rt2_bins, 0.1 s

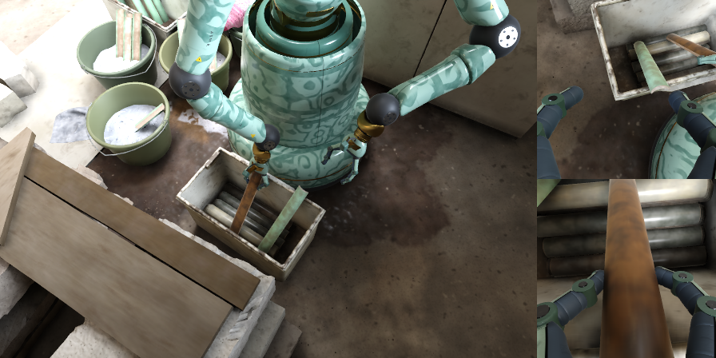R 248 -206 176, 22 -30 -93, -77 -64 2, 25, tips 0 -16 95, 0 20 96. L 363 -33 368, 25 -59 -77, -93 -38 0, 53, tips 0 32 97, 0 -32 97. Camera 753 -265 1136, -47 9 -88, 25 97 -3

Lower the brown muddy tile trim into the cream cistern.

0 129 127 126 130 129 128 224 128 128 128 128 128 128 128 128 128 128 128 128 91 128 128 128 128 128 128
